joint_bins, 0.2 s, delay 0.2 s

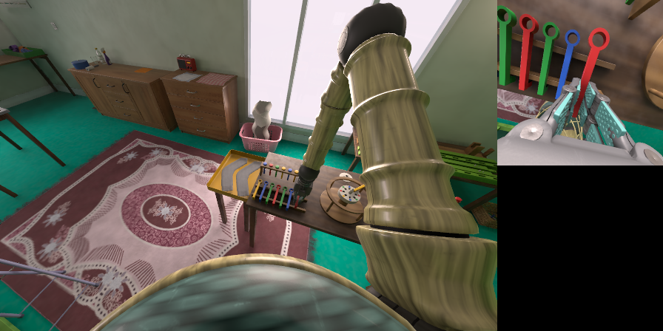R joints 121 11 -7 117 26 -2 -10, 589 -345 90, 1 0 -100, -48 -88 -1, 11. Torso joints 776. Base. Head -8 46. Camera 131 -13 871, 69 -9 -72, -14 -99 0

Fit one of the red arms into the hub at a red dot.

145 123 114 133 145 111 127 1 128 128 128 128 128 128
